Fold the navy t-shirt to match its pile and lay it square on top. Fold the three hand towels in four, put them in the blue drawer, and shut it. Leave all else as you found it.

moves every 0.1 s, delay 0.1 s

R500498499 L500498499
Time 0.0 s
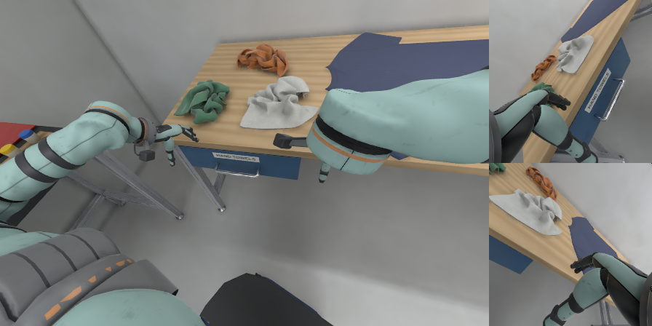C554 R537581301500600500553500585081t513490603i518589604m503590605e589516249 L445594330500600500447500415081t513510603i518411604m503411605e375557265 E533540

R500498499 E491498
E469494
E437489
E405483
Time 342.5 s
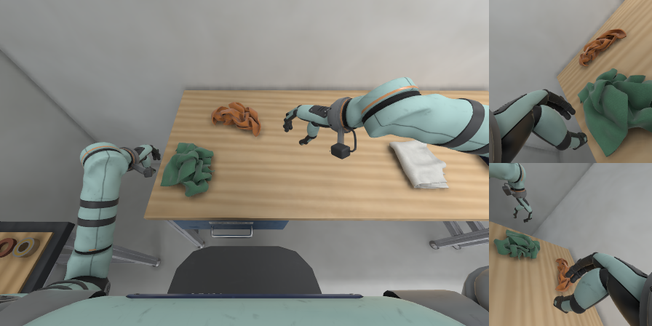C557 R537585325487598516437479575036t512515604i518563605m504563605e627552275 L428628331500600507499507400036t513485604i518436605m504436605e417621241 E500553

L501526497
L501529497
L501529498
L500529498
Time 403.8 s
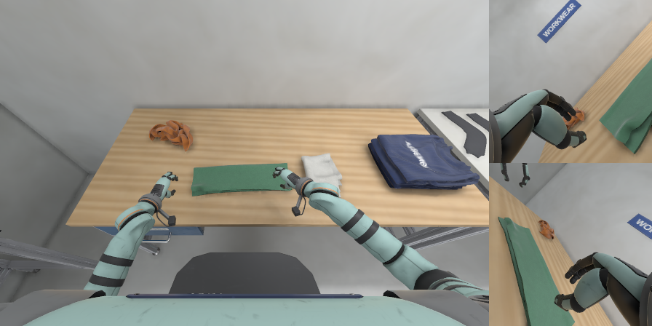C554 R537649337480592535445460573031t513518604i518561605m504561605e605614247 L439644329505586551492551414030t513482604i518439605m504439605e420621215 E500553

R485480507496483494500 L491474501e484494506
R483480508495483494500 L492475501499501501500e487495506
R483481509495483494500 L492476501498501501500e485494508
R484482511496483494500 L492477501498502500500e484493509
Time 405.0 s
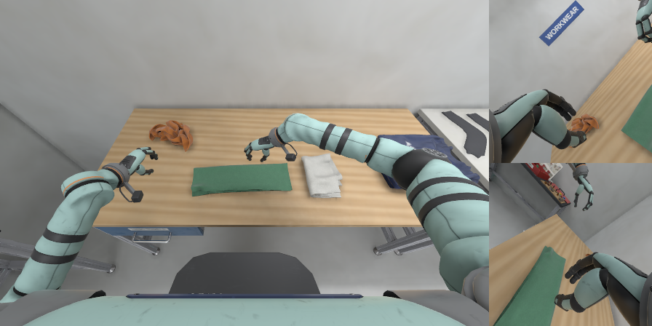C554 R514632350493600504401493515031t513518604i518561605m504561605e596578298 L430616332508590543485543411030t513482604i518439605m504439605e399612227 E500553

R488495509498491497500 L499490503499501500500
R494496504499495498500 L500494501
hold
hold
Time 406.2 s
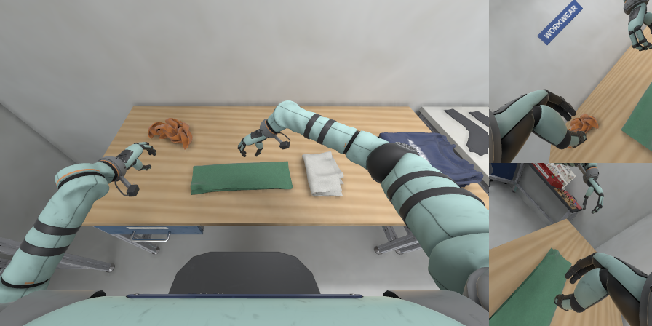C554 R510631353497600500400497503031t513518604i518561605m504561605e584577303 L430614333508591541484542411030t513482604i518439605m504439605e394606231 E500553

R501523499e500530499 L501523499e495517500
R501521499e501527500 L501521499e496517501
R501518499e501525501 L501518499e496517502
R501517499e501525502 L501518499e496516502
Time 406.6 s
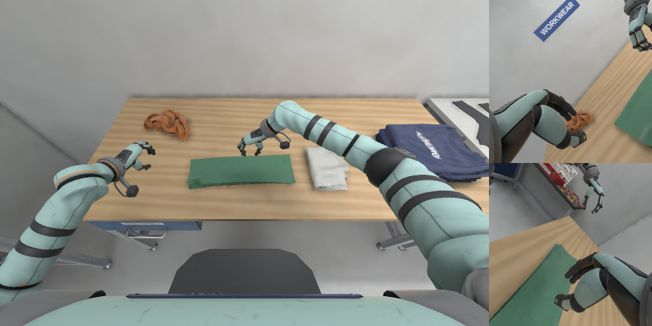C555 R510632350497600500400497503031t513518604i518561605m504561605e584581300 L430615330508591541484542411030t513482604i518439605m504439605e392604228 E500553

R501518499e501524502 L501517499e496516502
R501518499e502524502 L501517499e496516502
R501516499e502524502 L500517499e495515502
R501512499e503522503 L500513498e494514503
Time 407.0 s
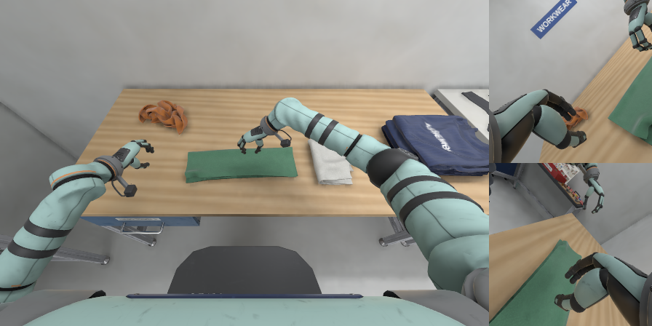C557 R510631348497600500400497503031t513518604i518561605m504561605e585582297 L430614328508591541484542411030t513482604i518439605m504439605e390602225 E500553

R501506499e503515503 L501505498e494509504
R500500499e501506502 Le496502503
hold
hold
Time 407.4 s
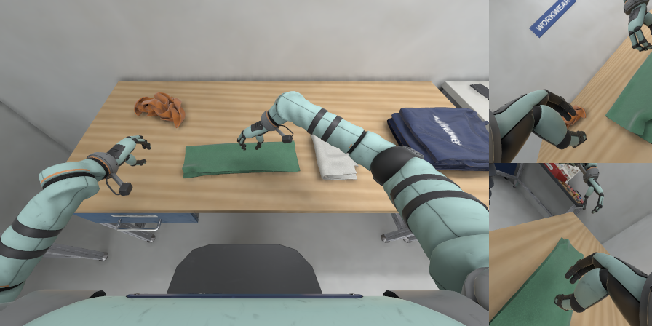C558 R510627345497600500400497503031t513518604i518561605m504561605e587583296 L430610325508591541484542411030t513482604i518439605m504439605e388600224 E500553

hold
hold
R498502500t500494500i500506500m500506500
R495504501500499500500t500489500i500511500m500511500
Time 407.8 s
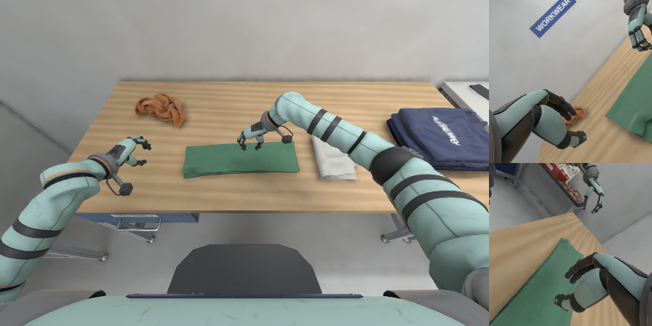C558 R510628346497600500400497503031t513518604i518561605m504561605e587583296 L430611325508591541484542411030t513482604i518439605m504439605e388600224 E500553

R493506502500498499500t500484500i500516500m500516500
R491509503501498499500t500484500i500516500m500516500
R490511503501498499500
R491511503500498499500
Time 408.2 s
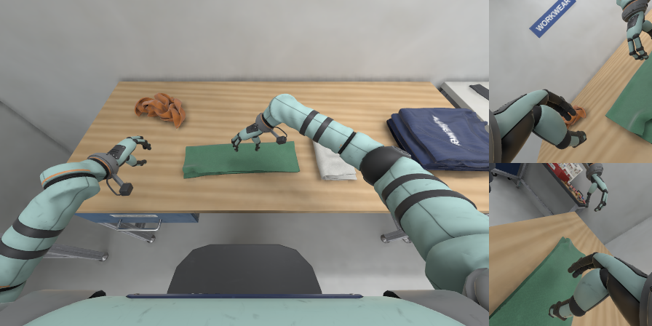C558 R506632347498600500400498501065t512501605i518579606m504579605e582584297 L430611325508591541484542411030t513482604i518439605m504439605e388600224 E500553

R493512503500497499500i500501500
R494513502
R495513502500498500500
R496514502500497499500
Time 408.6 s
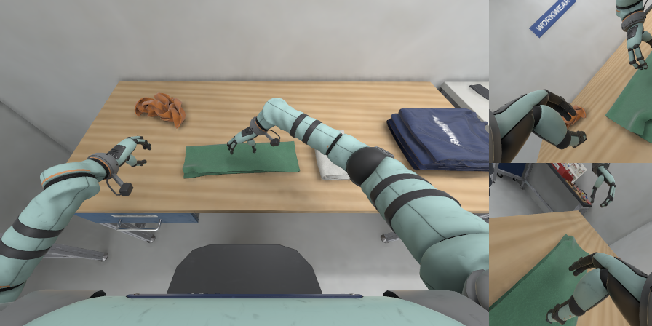C558 R503638349499600500400499497072t512497604i518582606m504582605e575585298 L430611325508591541484542411030t513482604i518439605m504439605e388600224 E500553

R497514501
R498513500501499500500
R499511500
R500508500
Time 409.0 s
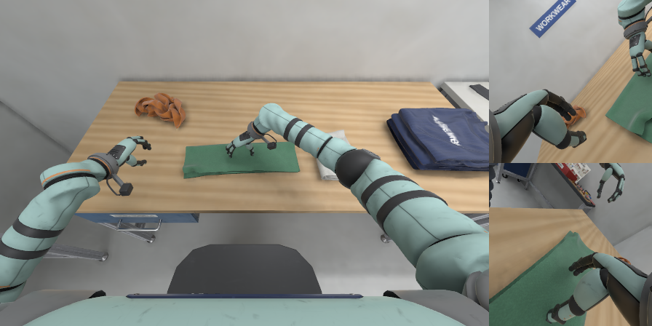C558 R501644349500600500400500494072t512497604i518582606m504582605e569587298 L430611325508591541484542411030t513482604i518439605m504439605e388600224 E500553

hold
R501500499
hold
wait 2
R501501499
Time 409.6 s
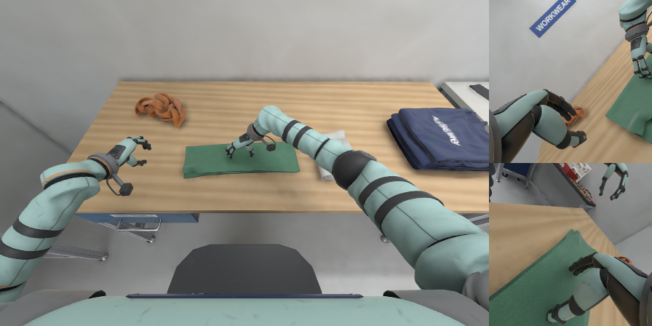C558 R501646350500600500400500494072t512497604i518582606m504582605e567588297 L430611325508591541484542411030t513482604i518439605m504439605e388600224 E500553

R501504499
R501505498
R501504499
R501502499
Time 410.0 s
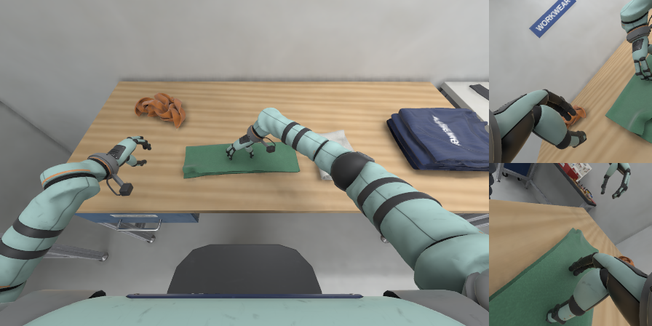C558 R501649350500600500400500494072t512497604i518582606m504582605e567589297 L430611325508591541484542411030t513482604i518439605m504439605e388600224 E500553

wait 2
Rt500503500i500498500m500497500
Rt500505500i500496500m500495500
Ri500496500
Rt500505500i500496500m500495500
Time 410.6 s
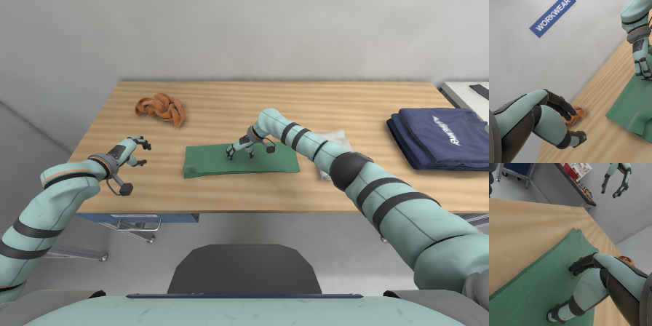C558 R501649350500600500400500494069t513499604i518580605m504580605e566589297 L430611325508591541484542411030t513482604i518439605m504439605e388600224 E500553

Rt500505500i500496500m500495500
Rt500506500i500495500m500495500
Rt500506500i500495500m500495500
Rt500506500i500495500m500495500
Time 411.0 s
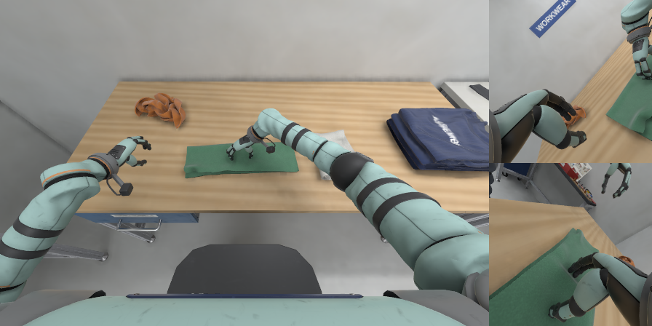C558 R501649350500600500400500494060t512503604i518576605m504576605e566589297 L430611325508591541484542411030t513482604i518439605m504439605e388600224 E500553

Rt500506500i500495500m500495500
Rt500505500i500495500m500495500
Rt500505500i500495500m500495500
Rt500505500i500495500m500495500
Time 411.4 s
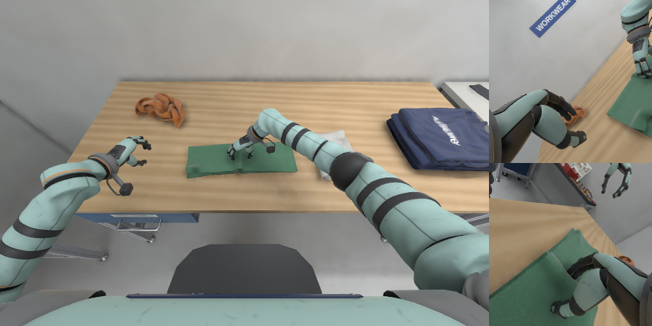C558 R501649350500600500400500494050t512508604i518571605m504571605e566589297 L430611325508591541484542411030t513482604i518439605m504439605e388600224 E500553

Rt500505500i500495500m500495500
Ri500495500m500495500
Rt500504500i500495500m500495500
Rt500504500i500495500m500495500
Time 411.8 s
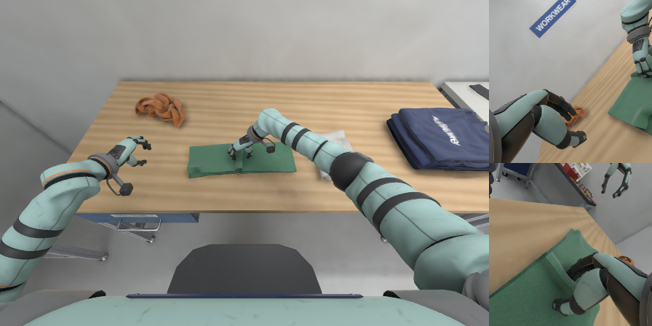C558 R501649350500600500400500494042t512511604i518566605m503566605e566589297 L430611325508591541484542411030t513482604i518439605m504439605e388600224 E500553

Rt501504500i500495500m500495500
Rt501505500i500495500m500495500
Ri500494500m500495500
Rt500505500i500494500m500495500
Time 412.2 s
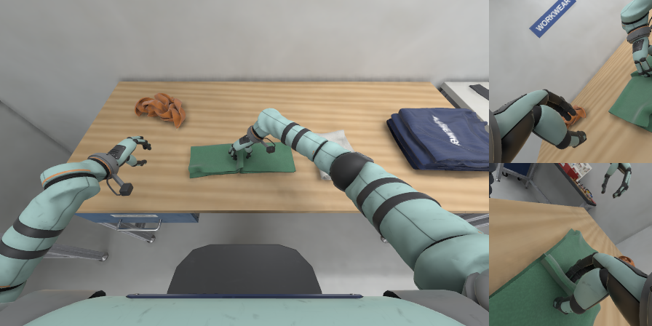C558 R501649350500600500400500494034t512514604i518561606m503561605e566589297 L430611325508591541484542411030t513482604i518439605m504439605e388600224 E500553

Rt500505500i500494500m500495500
Rt500505500i500493500m500494500
Rt500505500i500493500m500494500
Rt500506500i500492500m500494500
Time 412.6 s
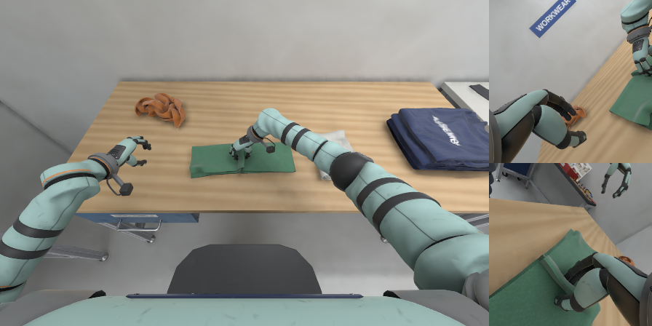C558 R501649350500600500400500494026t513517605i518556606m503556606e566589297 L430611325508591541484542411030t513482604i518439605m504439605e388600224 E500553

Rt500506499i500492499m500494499
Rt500506500i500491499m500493499
Rt500506500i500491499
Rt500506500i500492499m500494500
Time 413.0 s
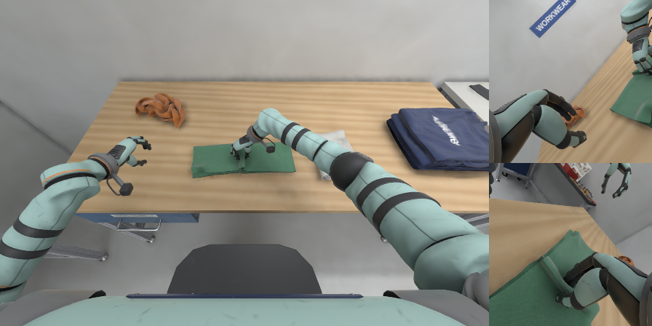C558 R501649350500600500400500494015t513521605i518548606m503550606e566589297 L430611325508591541484542411030t513482604i518439605m504439605e388600224 E500553

Rt500503499i500493498m500494499
Ri499497499m500493499
Rm500493499
Rm500493499
